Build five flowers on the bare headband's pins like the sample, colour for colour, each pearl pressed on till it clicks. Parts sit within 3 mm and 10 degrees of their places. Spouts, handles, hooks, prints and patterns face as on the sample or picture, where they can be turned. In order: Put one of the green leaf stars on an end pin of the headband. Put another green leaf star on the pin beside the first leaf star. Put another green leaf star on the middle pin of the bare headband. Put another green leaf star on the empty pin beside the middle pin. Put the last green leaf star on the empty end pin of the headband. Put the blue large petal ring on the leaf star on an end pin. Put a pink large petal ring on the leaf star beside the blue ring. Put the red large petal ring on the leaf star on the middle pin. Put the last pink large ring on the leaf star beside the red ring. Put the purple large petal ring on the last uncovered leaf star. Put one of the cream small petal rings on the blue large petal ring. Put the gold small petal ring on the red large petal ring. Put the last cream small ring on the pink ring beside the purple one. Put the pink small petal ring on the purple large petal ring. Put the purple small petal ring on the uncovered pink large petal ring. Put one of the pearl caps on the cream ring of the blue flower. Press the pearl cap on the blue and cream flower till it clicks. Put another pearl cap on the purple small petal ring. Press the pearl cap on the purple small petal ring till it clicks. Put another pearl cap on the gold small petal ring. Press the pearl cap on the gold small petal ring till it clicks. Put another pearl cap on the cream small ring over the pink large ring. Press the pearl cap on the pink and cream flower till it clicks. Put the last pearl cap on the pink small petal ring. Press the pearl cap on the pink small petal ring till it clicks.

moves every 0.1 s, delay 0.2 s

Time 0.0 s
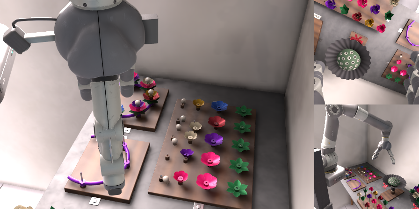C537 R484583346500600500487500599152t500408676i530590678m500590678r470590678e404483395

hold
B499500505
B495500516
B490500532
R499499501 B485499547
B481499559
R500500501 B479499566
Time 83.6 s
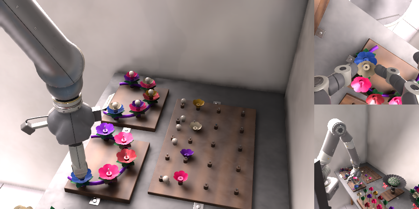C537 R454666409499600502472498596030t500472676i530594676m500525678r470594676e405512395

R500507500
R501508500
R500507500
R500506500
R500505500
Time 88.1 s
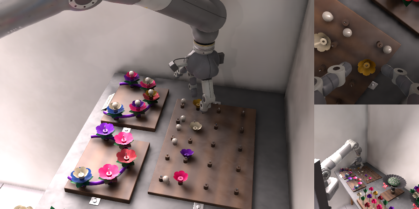C537 R534677487500600502472498596056t500459676i530625657m500538678r470625657e463565434

R500505500m500488500
Rm500492500
Rt500505499i500499501m500495499r500499501
Rt500504500i500499500m500497500r500499500
Rt500503499m500496499
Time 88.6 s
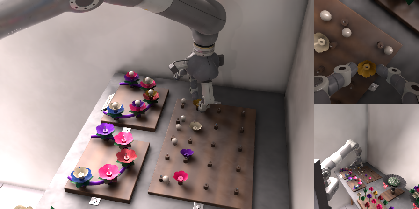C537 R534679487500600502472498596033t500471676i530625657m500527678r470625657e463565434

R500499500t500505499i500496504m500493498r500496504
R499492500i500494505r500494505
R498485498i500492506m500492498r500492506
R490480489i500492506r500492506e494481486
R481479478t500505498i500492506r500492506
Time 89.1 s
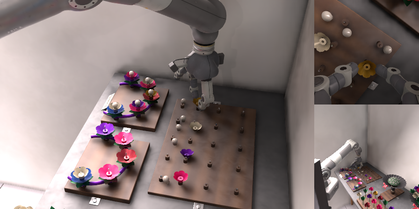C537 R534677487500600502472498596030t500472676i530619662m500526678r470619662e463565434

R474484467i500492505m500492498r500492505
R469491462t500506498i500492505m500491497r500492505
R466495460i500492505r500492505
R466495459i500492505m500490497r500492505
R466495459i500492504r500492504
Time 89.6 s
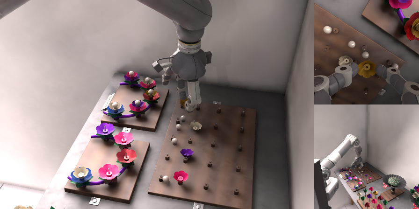C537 R521669472500600502472498596030t500473676i530607670m500526678r470607670e455549422

R466495460i500493503r500493503
R466495460i500494502r500495502
R466495459e475479476
R466495459e474480477
R467495460e473481480
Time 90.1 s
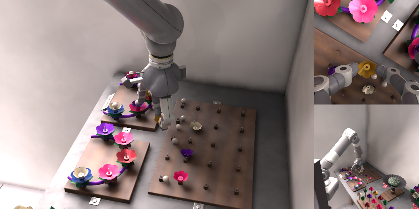C537 R502666449500600502472498596030t500473676i530595675m500526678r470596675e442533408

R467495461
R469496463
R476501471
R484506480
R493505491
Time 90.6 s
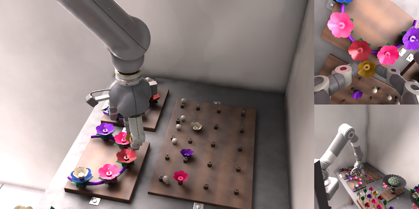C537 R484664428500600502472498596030t500473676i530594676m500526678r470596675e426522398

R498502497
hold
hold
R500503500
R500506500
R500507500
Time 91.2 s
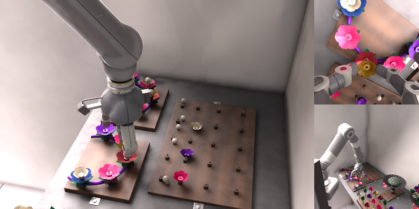C537 R481666425500600502472498596030t500473676i530594676m500526678r470596675e424521396

R500506500
R500506500
R500506500
hold
R500501500
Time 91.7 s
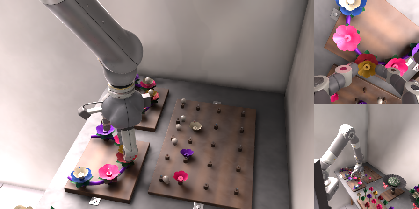C537 R481669425500600502472498596030t500473676i530594676m500526678r470596675e426523396

hold
hold
R500502500t500503499m500495499
R500503500t500499500m500499500
R500502500t500498500m500501500
Rt500497500m500503500
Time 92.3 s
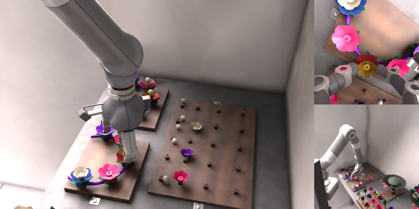C537 R481670425500600502472498596030t500473676i530594676m500526678r470596675e427524396

Rt500497500m500504500
R500499500t500495500i500509496m500505500r500508496
R500492500i500519490m500503500r500516491
R502486502500501500500i500517490r500517490
R512489510500506500500i500518488r500515490
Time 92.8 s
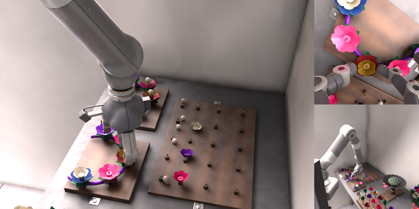C537 R481671425500600502472498596039t500468676i530596675m500530678r470597675e427524396

R523496518500513500500r500512492
R531502524499520501500i500509493r500509493
R533504526499525500500i500505496r500506495
R533506528500528500500
R534507527500528500500r500503497
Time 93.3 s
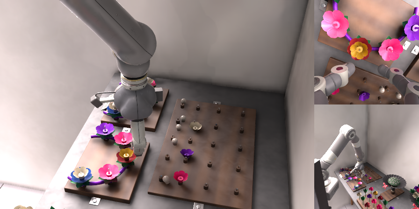C537 R490667431500600502490498600043t500466676i530621660m500532678r470622660e431525400

R534507526500528499500e523518520
R534506527500528499500
R533506527500527499500r500503497
R534506527500527499500r500503497
R534506527500527499500r500506495
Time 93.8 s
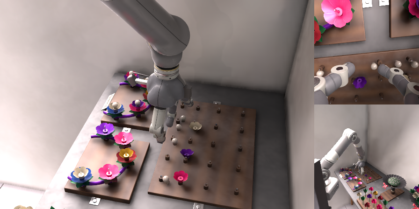C537 R509671446500600501543499590043t500466676i530624657m500532678r470619662e444535412

R533506526500526499500r500507494
R527505522500519499500r500505496
R521504517500511499500r500503497
R512502509501505499500
hold
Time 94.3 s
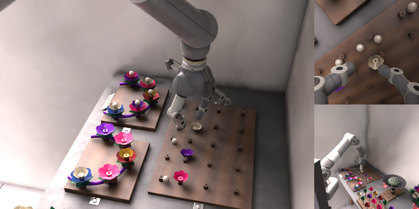C537 R527674460500600501580499560043t500466676i530624657m500532678r470623658e454547426

hold
hold
R500507500
R500514500
R500515500
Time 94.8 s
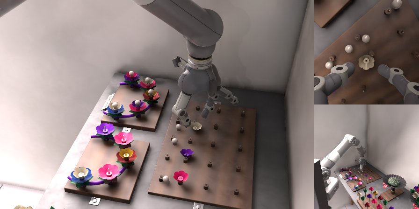C537 R530675462501600501582498557043t500466676i530624657m500532678r470625657e455549427

R500512500
R499508500
R499505500
R500503500
R500501500
